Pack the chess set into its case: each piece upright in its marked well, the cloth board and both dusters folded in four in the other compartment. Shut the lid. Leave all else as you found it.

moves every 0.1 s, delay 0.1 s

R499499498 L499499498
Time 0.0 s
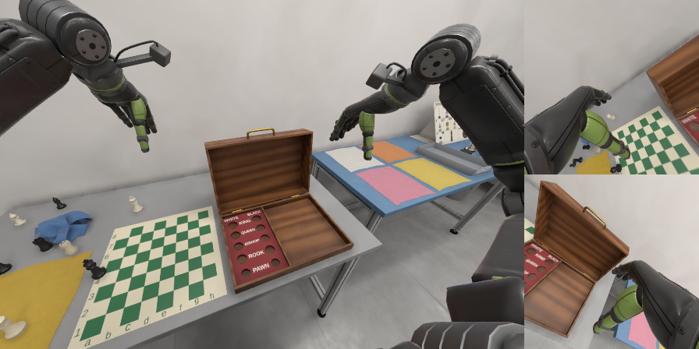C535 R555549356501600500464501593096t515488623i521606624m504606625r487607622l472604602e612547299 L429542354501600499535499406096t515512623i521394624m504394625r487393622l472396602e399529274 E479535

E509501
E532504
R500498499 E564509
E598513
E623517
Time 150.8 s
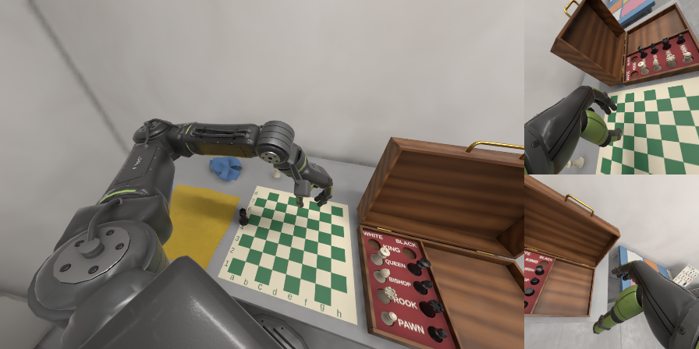C543 R635546249500600499560501580096t515488623i521606624m504606625r487607622l472604602e618545172 L526593328500600500402500479036t515479625i524428626m506428625r490460566l479460559e426557341 E537543

L454506509
L455506506499502501500
L455506506
L454507506500502500500
L455507506
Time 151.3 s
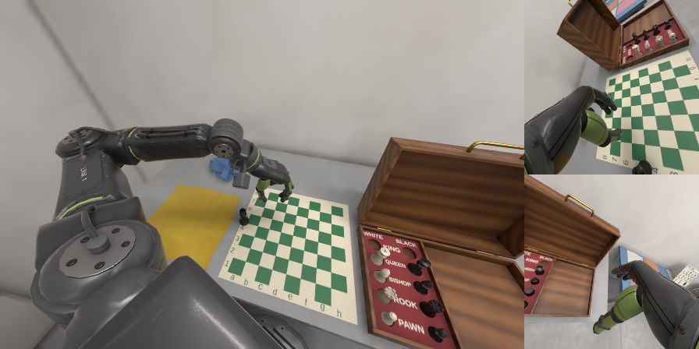C543 R636546249500600499560501580096t515488623i521606624m504606625r487607622l472604602e618545172 L502596332500600500402500482036t515479625i524428626m506428625r490460566l479460559e400553323 E537543

L455507506500501500500
L458509505499502501500
L472515504
L488522502
L497521501
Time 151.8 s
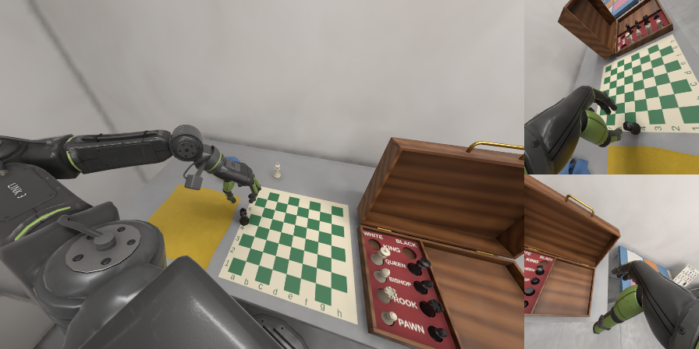C543 R636546249500600499560501580096t515488623i521606624m504606625r487607622l472604602e618545172 L483603335500600500401500485036t515479625i524428626m506428625r490460566l479460559e389547308 E537543

L500516501
L500508500
hold
hold
hold
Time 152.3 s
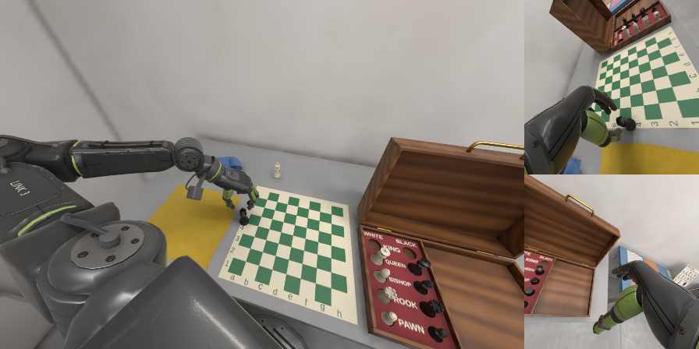C543 R636546249500600499560501580096t515488623i521606624m504606625r487607622l472604602e618545172 L482608335500600500401500485036t515479625i524428626m506428625r490460566l479460559e389547308 E537543

hold
hold
L501500501
L502500501
hold
hold
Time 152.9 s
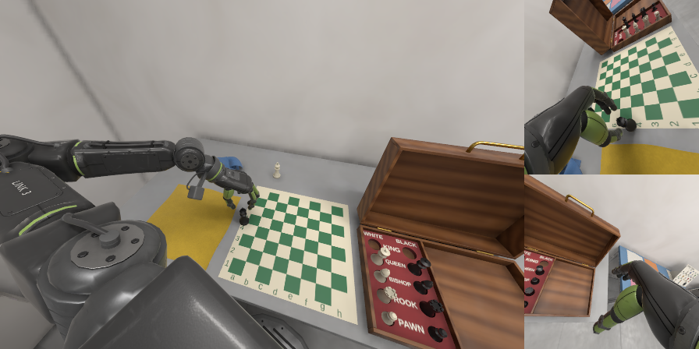C543 R636546249500600499560501580096t515488623i521606624m504606625r487607622l472604602e618545172 L483608335500600500401500485036t515479625i524428626m506428625r490460566l479460559e389547308 E537543

hold
L500503501
L501506502
L501510502
L501513501
L500515500
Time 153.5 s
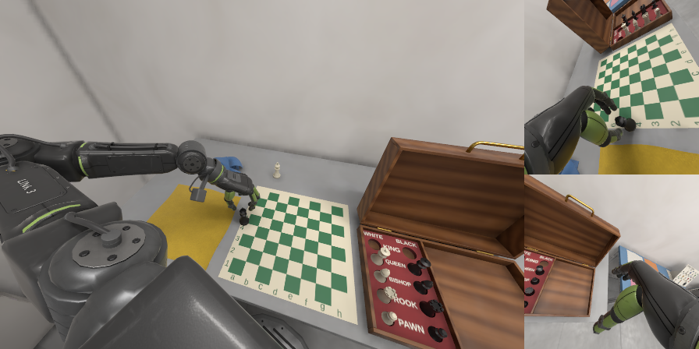C543 R636546249500600499560501580096t515488623i521606624m504606625r487607622l472604602e618545172 L483613336500600500401500485036t515479625i524428626m506428625r490460566l479460559e390548310 E537543

L500514500
L500512500
L500508500
L500504500
hold
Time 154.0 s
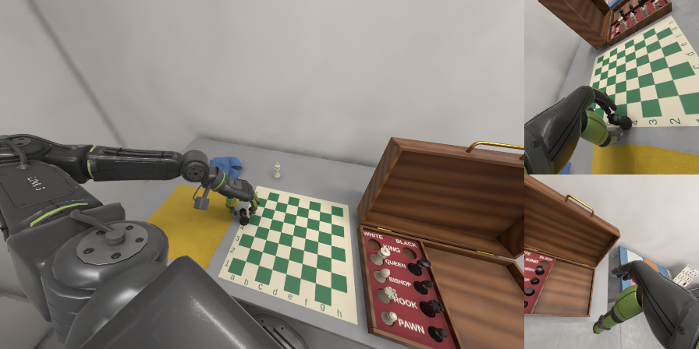C543 R636546249500600499560501580096t515488623i521606624m504606625r487607622l472604602e618545172 L483618336500600500401500485036t515479625i524428626m506428625r490460566l479460559e391548311 E537543

hold
Lt500494500i500507500m500505500
hold
Lt500494500i500507500m500505500
Lt500494500i500507500m500505500
Lt500495500i500507500m500505500
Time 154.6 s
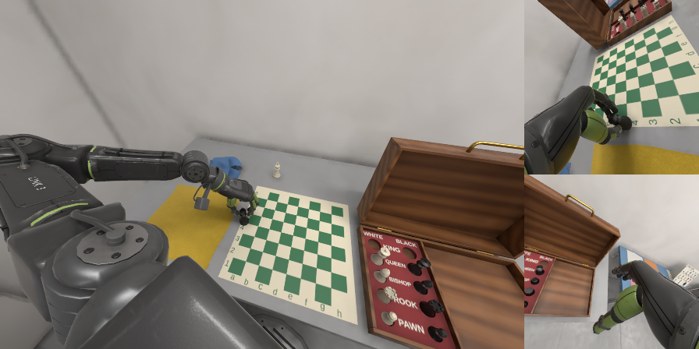C543 R636546249500600499560501580096t515488623i521606624m504606625r487607622l472604602e618545172 L483618336500600500401500485021t515471625i524437626m506434625r490460566l479460559e391548311 E537543

Lt500495500i500507500m500505500
Lt500494500i500507500m500505500
Lt500499499i500502499m500505500
Lm500505500
Lm500505500
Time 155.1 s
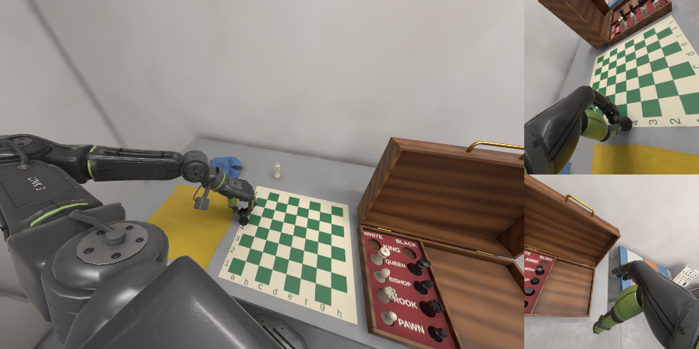C543 R636546249500600499560501580096t515488623i521606624m504606625r487607622l472604602e618545172 L483618336500600500401500485012t514469625i524442626m506443626r490460566l479460559e391548311 E537543

Lm500505500
Lt501496499i499503499m500501499
Lt501490498i499505499m500501498r500499498l500500498
Li499504499r500500497
Lt500493499r500500497l501500497
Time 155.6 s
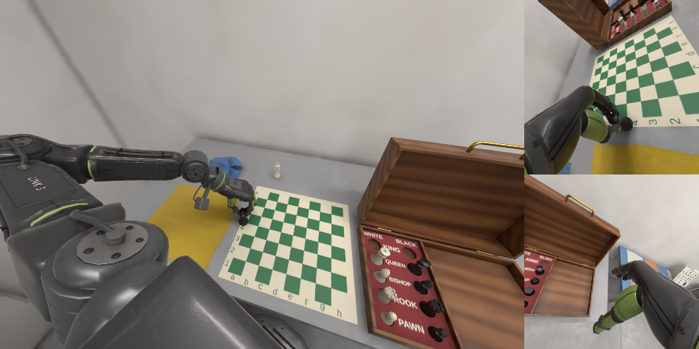C543 R636546249500600499560501580096t515488623i521606624m504606625r487607622l472604602e618545172 L483618336500600500401500485009t515468624i524442626m506444625r490459564l478460558e391548311 E537543

Lr500500497
Lr500500497l501499498
Lr500500497l500500498
hold
L500499500r500499498l500499498
L500494500
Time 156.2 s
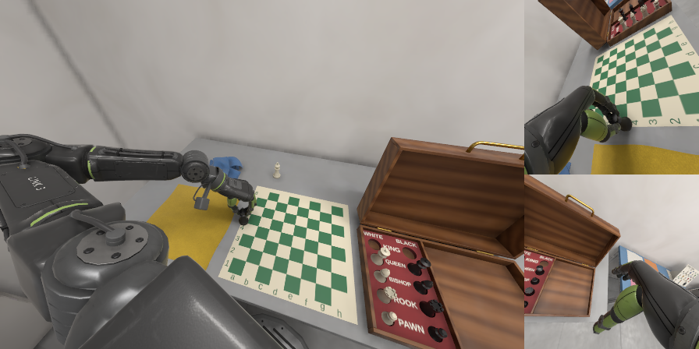C543 R636546249500600499560501580096t515488623i521606624m504606625r487607622l472604602e618545172 L483618336500600500401500485010t514468625i524443626m506444625r490460560l479460554e391548311 E537543

L500487500
L500479500e495500494
L501474499e495503494
L508472498500499500500e500503501
L517473495
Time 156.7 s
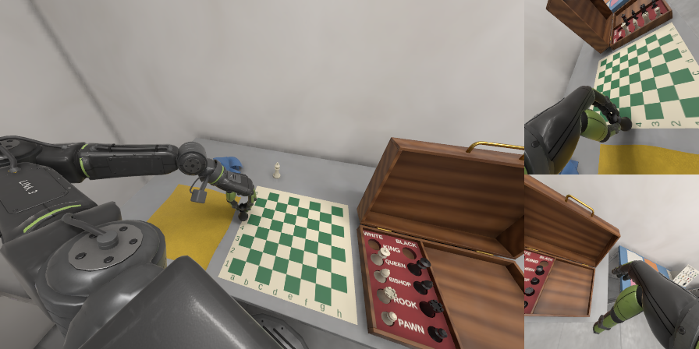C543 R636546249500600499560501580096t515488623i521606624m504606625r487607622l472604602e618545172 L484609336500600500401500485010t514468625i524443626m506444625r490459559l479459553e390549310 E537543

L529474491500498500500
L539474489500497500500
L544475488500497500500
L545478487500497500500
L546486485
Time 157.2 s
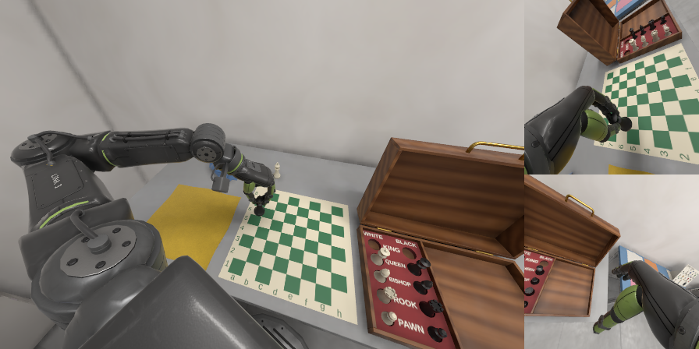C543 R636546249500600499560501580096t515488623i521606624m504606625r487607622l472604602e618545172 L502595330500600500402500481010t514468625i524443626m506444625r490459559l479459553e405554328 E537543

L547493484500498499500
L548496484500498499500e558507534
Re499499499 L548497484500498500500e562502528
L548498484500498500500
L549497483501497499500
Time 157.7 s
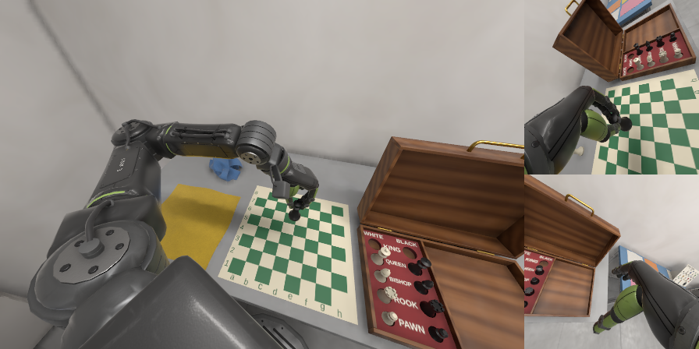C543 R635546249500600499560501580096t515488623i521606624m504606625r487607622l472604602e617544171 L527592322500600499403499477010t514468625i524443626m506444625r490459559l479459553e437557345 E537543

L547498483t502493498i499505498r499499499
L547497484500498499500t502492497l500500499
L547497484500498500500i499506498m500503499r500499498
L547497484500498500500r500499498l500500498e558495495
L547497483500498499500e553494492
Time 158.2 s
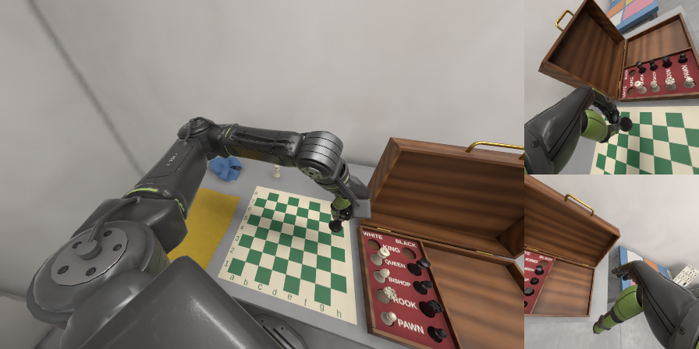C543 R635546249500600499560501580096t515488623i521606624m504606625r487607622l472604602e617545171 L554592313499600500404499473009t514467624i524443626m506444625r490458557l478459552e469557347 E537543

L546497484500498499500t501492498l500499499
L547498488501498499500
L548499492501497499500
L549501494500497499500
L549502495500498499500
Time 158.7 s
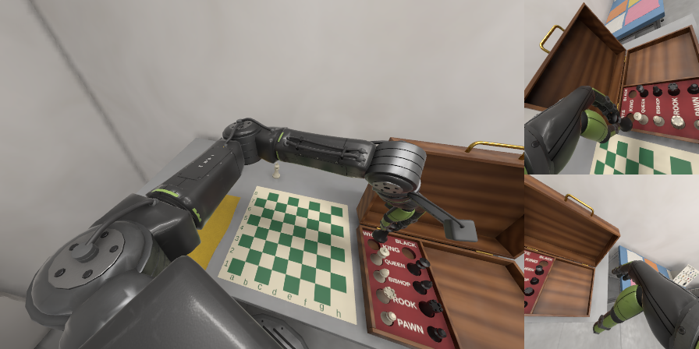C543 R635546249500600499560501580096t515488623i521606624m504606625r487607622l472604602e617545171 L580591306499600500405499469009t514467624i524443626m506444625r490457556l478458551e495556339 E537543

L546504497500498499500
L543508499501498499500
L535517501e525505480
L526525502e517505485
L515527504e508503492
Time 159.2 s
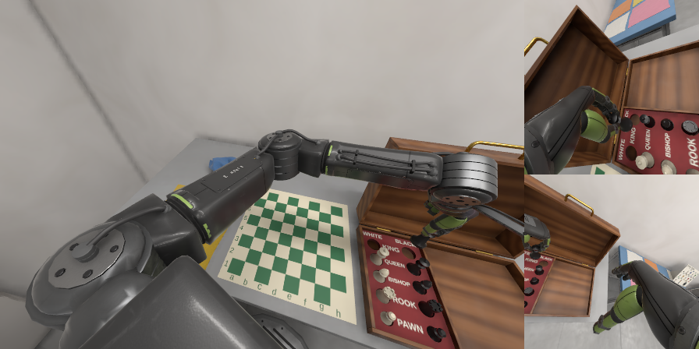C543 R635546249500600499560501580096t515488623i521606624m504606625r487607622l472604602e617545172 L603598305499600500406499466009t514467624i524443626m506444625r490457556l478458551e510557327 E537543

L506525503e504505496
L501523502e501509498
L499522501t502494498m500502499
L499516500t502495499i498505498m500501500r500500501l501501501
L498513500
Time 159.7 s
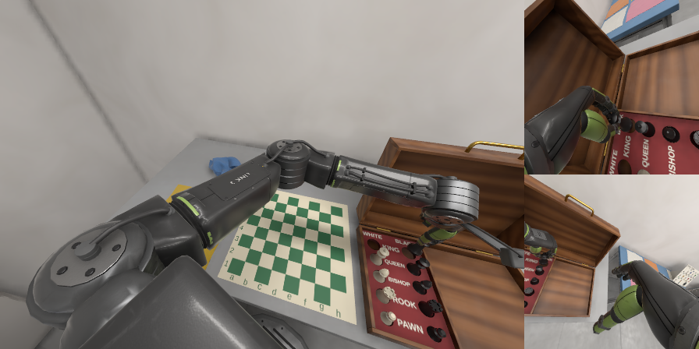C543 R635546249500600499560501580096t515488623i521606624m504606625r487607622l472604602e617545171 L606611306500600500406500466009t514468624i524443626m506444625r490457556l478458551e511561326 E537543

Lr500500501l501501501
L498501500t501494499r500500501l500500501
hold
hold
hold
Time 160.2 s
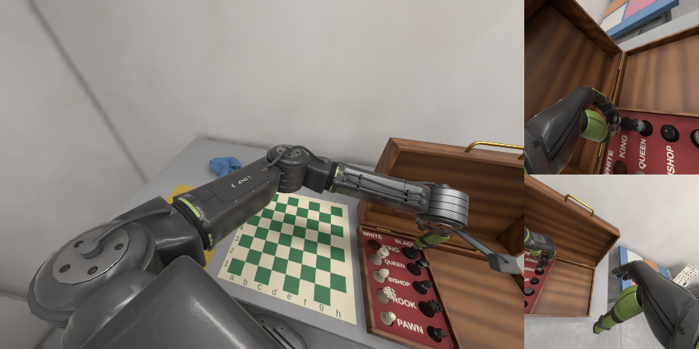C543 R635546249500600499560501580096t515488623i521606624m504606625r487607622l472604602e617545171 L606614306500600500406500466009t515468624i524443625m506445625r490458558l478459553e511563326 E537543

hold
L497498500
hold
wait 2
L500499500500500499500
L500500500
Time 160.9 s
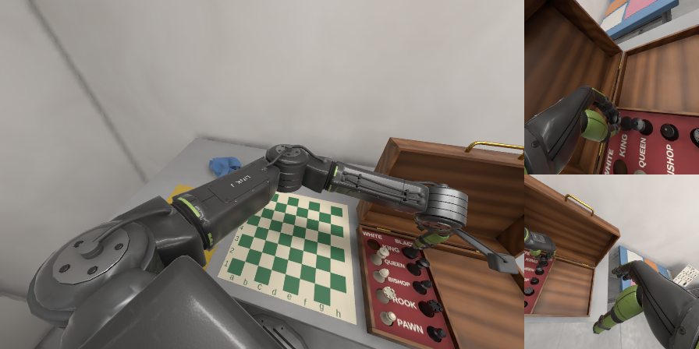C543 R635546249500600499560501580096t515488623i521606624m504606625r487607622l472604602e617545171 L606613306500600500406500466009t515468624i524443625m506445625r490458558l478459553e510563326 E537543

L499503500501500499500
L499504500
L499505500
L499504499t500494499i500504499
L499504499
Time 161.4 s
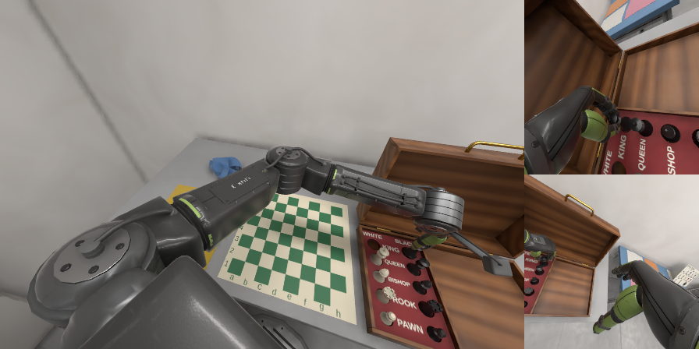C543 R635546249500600499560501580096t515488623i521606624m504606625r487607622l472604602e617545171 L606616306501600501406501466009t514468624i524443625m506444625r490458558l478459553e510564326 E537543

L499502500
L498501500
hold
hold
hold
Lt501497499i499502499
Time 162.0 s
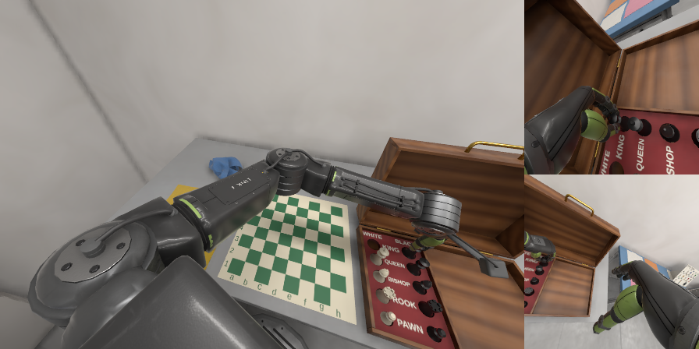C543 R635546249500600499560501580096t515488623i521606624m504606625r487607622l472604602e617545171 L606617306501600501406501466009t514467625i525443626m506444626r490458558l478459553e510565326 E537543

Lt500500499i500501500m500501500
Lt500502500i500498500m500498500
Lt500504500i500496500m500495500
Lt500510500i501488500m500486500r500500502l500500502
Lt501510500i500488500m500486500
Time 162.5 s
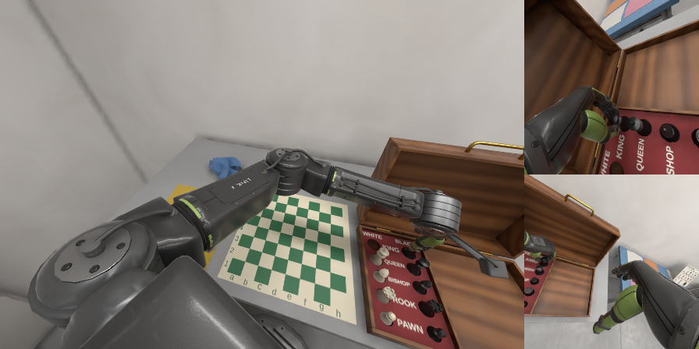C543 R635546249500600499560501580096t515488623i521606624m504606625r487607622l472604602e617545171 L606617306501600501406501466021t514473624i525437626m506438626r490458558l478459553e510565326 E537543

Lt501505500i499492500m500491500r500503504l501502503
Lr500502504l501502503
Lr500501504l500501504
Lr500499503l500500503
Lr500500502
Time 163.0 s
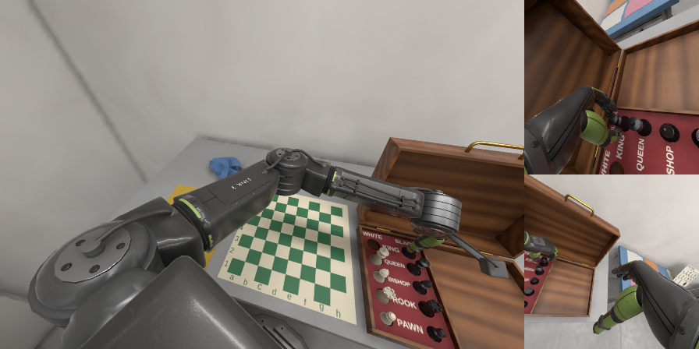C543 R635546249500600499560501580096t515488623i521606624m504606625r487607622l472604602e617545172 L606617306501600501406501466034t515478624i524429626m506429626r490459565l478461559e510565326 E537543

Lr500500502
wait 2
L499493500
L499486500
L499478500t500499500
L498473500
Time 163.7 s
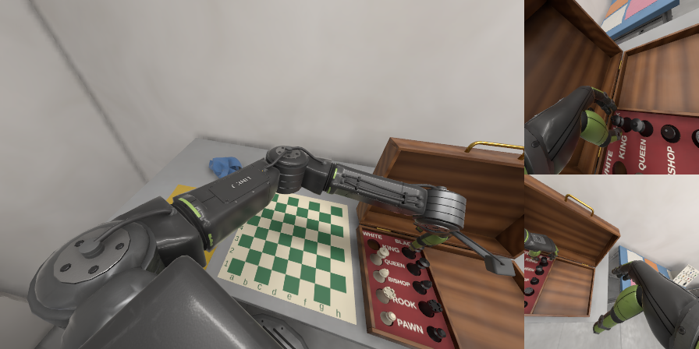C543 R635546249500600499560501580096t515488623i521606624m504606625r487607622l472604602e617545171 L606612306501600501406501466034t515478624i524429626m506429626r490459566l479461559e510562326 E537543

L498470499e501483501
L496470499e500480502
L484468497
L470467496499500501500
L460471498499499501500
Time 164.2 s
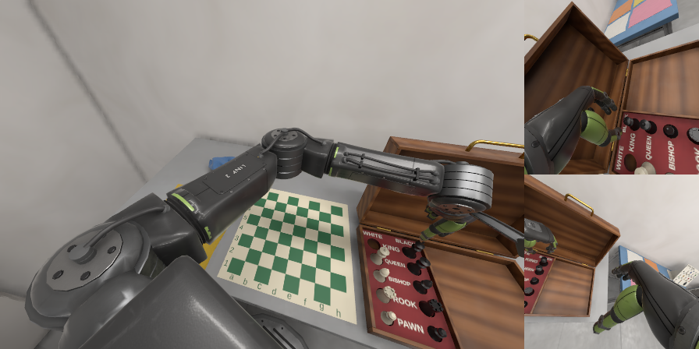C543 R635546249500600499560501580096t515488623i521606624m504606625r487607622l472604602e617544172 L600595305501600501406501466033t515477624i524429626m506429626r490459566l479461559e506552331 E537543

L456479502499498501500
L452489505499498501500
L450495508499498500500
L448498509499498500500e459498520
L449498510500497501500t500501500
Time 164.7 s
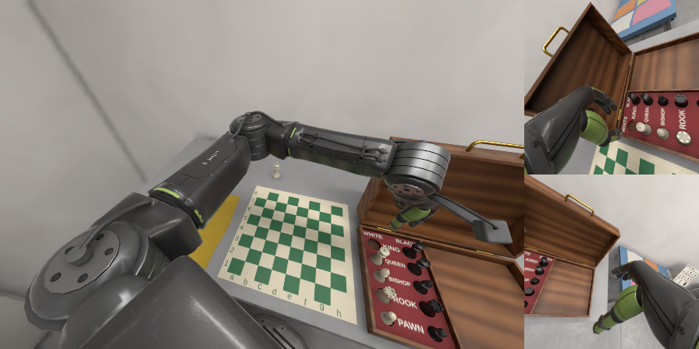C543 R635546249500600499560501580096t515488623i521606624m504606625r487607622l472604602e617545171 L575590308501600500407501463033t515477624i524429626m506429626r490459566l479461559e488551342 E537543

L454499518500496501500
L458501526499495501500
L461501533499494501500
L463502535500494501500i500499500
L463502536500493501500
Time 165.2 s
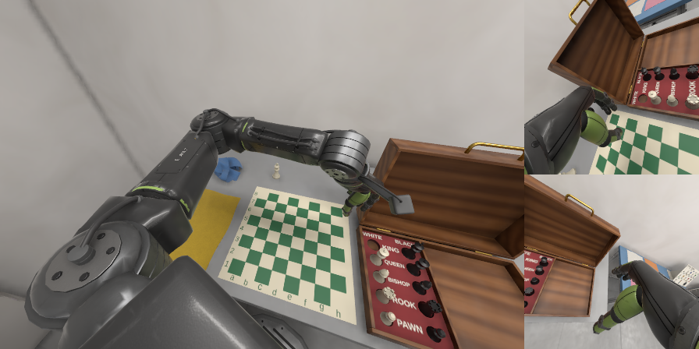C543 R635547249500600499560501580096t515488623i521606624m504606625r487607622l472604602e617545171 L554591322500600500411500454034t515478624i524429626m506429626r490459566l479461559e464553348 E537543

L463502535500493500500t500501500m500499500
L463502535500494500500e454500498
L463502536500494500500e454498495
L464501536500493500500
L465501536500493500500
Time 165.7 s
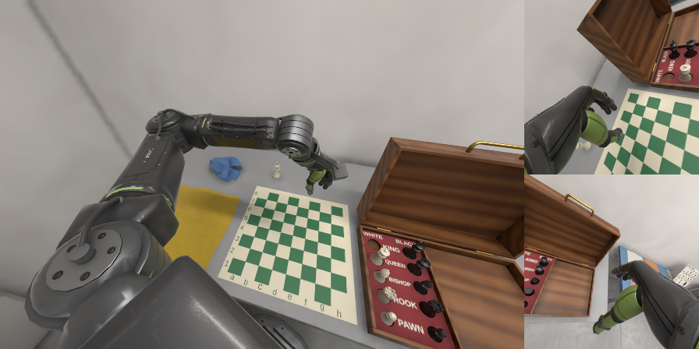C543 R635546249500600499560501580096t515488623i521606624m504606625r487607622l472604602e617545171 L535592341501600500418500443036t515479624i524428626m506428626r490459566l479461559e440553346 E537543

L470503537500493501500
L477505539500493500500
L483506541500493500500
L485506542500493500500
L486506542501493500500
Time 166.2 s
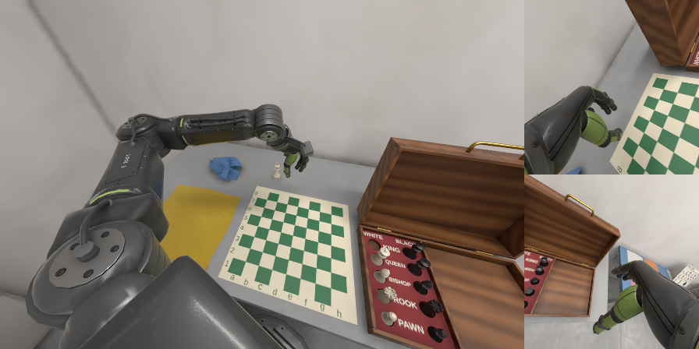C543 R635546249500600499560501580096t515488623i521606624m504606625r487607622l472604602e617545171 L523595363500600499426500433036t515479624i524428626m506428626r490459566l479461559e428555342 E537543

L486507542501493500500
L486507542500493500500
L486506542500493500500e500500500
L486506541501493500500e502498501
L487507538501493500500
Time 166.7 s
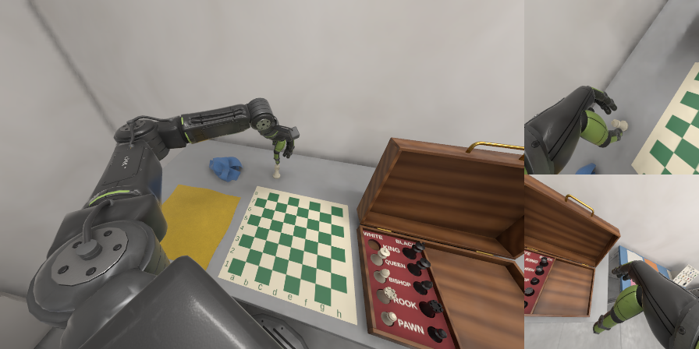C543 R635546249500600499560501580096t515488623i521606624m504606625r487607622l472604602e617545171 L516599386500600499435499424036t515479624i524428626m506428626r490459566l479461559e428556342 E537543

L491514525
L496521510
L499520501
L499515499
L500507499
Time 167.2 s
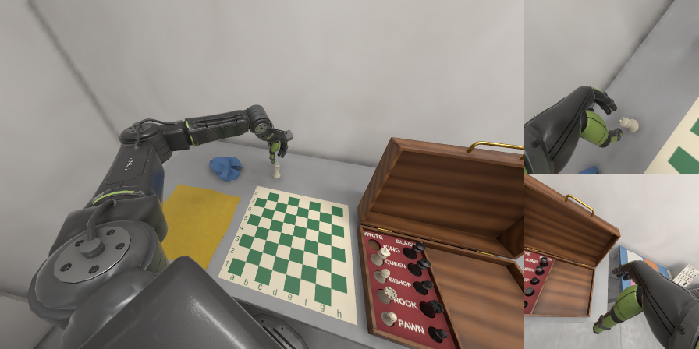C543 R635546249500600499560501580096t515488623i521606624m504606625r487607622l472604602e617545171 L514608393500600500438500422036t515479624i524428626m506428626r490459566l479461559e429558342 E537543

hold
L500499499
hold
L499499499
hold
L499500499
L500503500
L500508500
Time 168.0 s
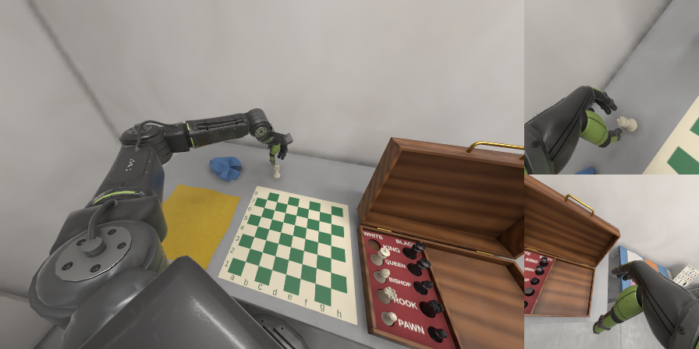C543 R635546249500600499560501580096t515488623i521606624m504606625r487607622l472604602e617545171 L514609392500600500438500422036t515479624i524428626m506428626r490459566l479461559e429559342 E537543

L500512500
L500514499
L499514499
L499513499
L499510499
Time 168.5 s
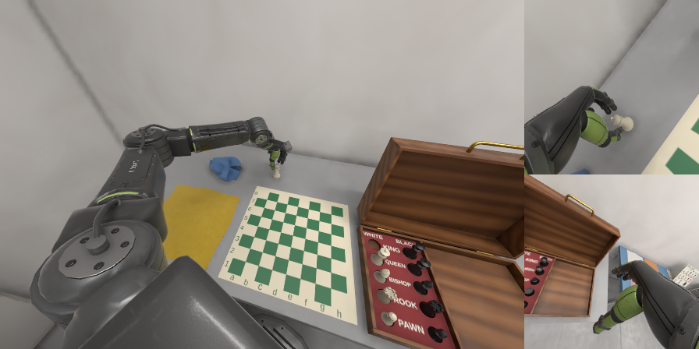C543 R635546249500600499560501580096t515488623i521606624m504606625r487607622l472604602e617545171 L514617392500600500438500422036t515479624i524428626m506428626r490459566l479461559e429562342 E537543

L500505499
L500502500
hold
L499499499
hold
Lt500494500i500506500m500506500
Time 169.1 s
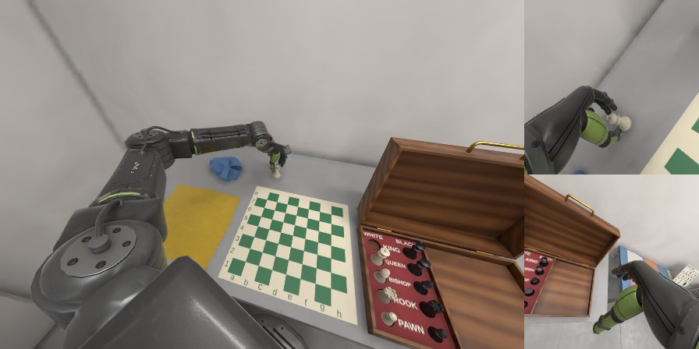C543 R635546249500600499560501580096t515488623i521606624m504606625r487607622l472604602e617545171 L514618392500600500438500422036t515479624i524428626m506428626r490459566l479461559e429562342 E537543

hold
Lt500495500i500507500m500506500
Lt500495500i500507500m500506500
Lt500496500i500507500m500506500
Lt500496500i500507500m500506500
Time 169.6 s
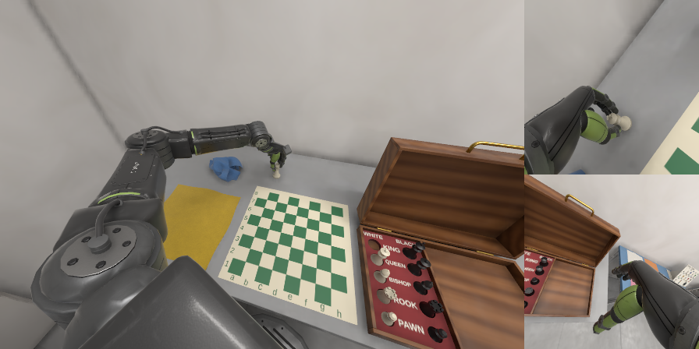C543 R635546249500600499560501580096t515488623i521606624m504606625r487607622l472604602e617545171 L514618392500600500438500422017t515470624i524439626m506438626r490459566l479461559e429562342 E537543

Lt500496500i500507500m500506500
Lt500495500i500507499m500506499
Lt501500500i500502499m500506499
Lt500500499m500507499
Lt501494498i499504499m500502499
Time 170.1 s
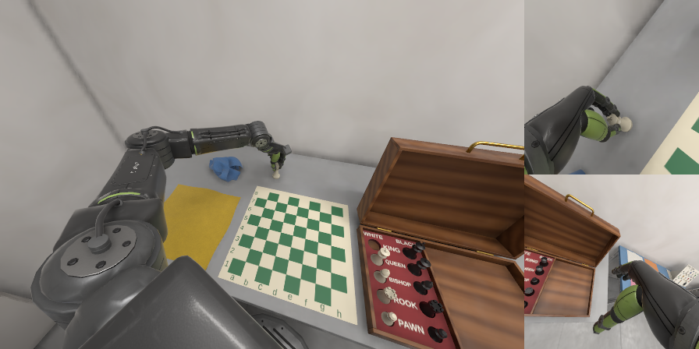C543 R635546249500600499560501580096t515488623i521606624m504606625r487607622l472604602e617545171 L514618392500600500438500422011t515471625i524444626m507445626r490459566l479461559e429562342 E537543

Lt500488497i499506499m499501498r500500498l500500499
Li499505499r500500497l501500497
Lt501491498m500503498r500500497
Li498506498m500504498r500500497l501500498
Lm500505498r500500497l500500498
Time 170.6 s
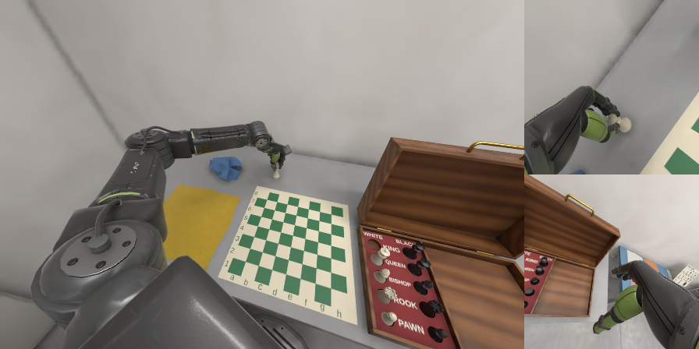C543 R635546249500600499560501580096t515488623i521606624m504606625r487607622l472604602e617545171 L514618392500600500438500422009t514468624i524445626m506443626r490460563l479461556e429562342 E537543

Lr500500497l500500498
Lt502491498r500500497l500499498
Lr500499498l500499498
hold
Lr499499499l500499499
Lr499499498
L500499499
Lt501490498i498507498r500499499l500500499
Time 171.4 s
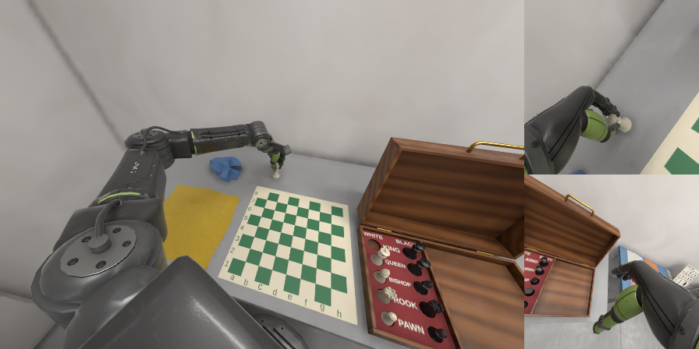C543 R635546249500600499560501580096t515488623i521606624m504606625r487607622l472604602e617545171 L514618392500600500438500422009t514468625i524445626m506443626r490458558l478459552e429562342 E537543

hold
Lr500499499
L499498500t502489497i499507497
L499493500
L499487499l500499499
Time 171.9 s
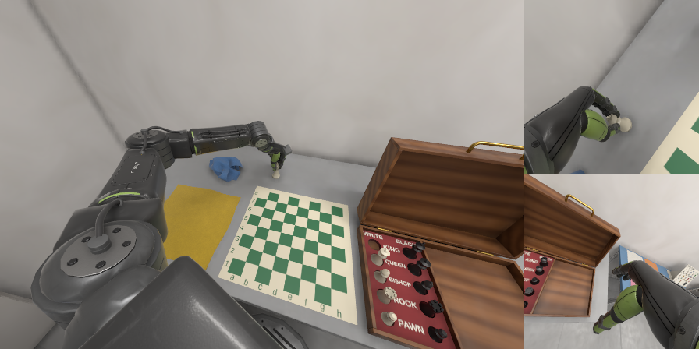C543 R635546249500600499560501580096t515488623i521606624m504606625r487607622l472604602e617545171 L514618392500600500438500422008t514468625i525445626m506443626r490457557l478459552e429562342 E537543

L499479499
L501474497
L506473485500503500500
L511477471500507500500e498490500
L514479462500510500500
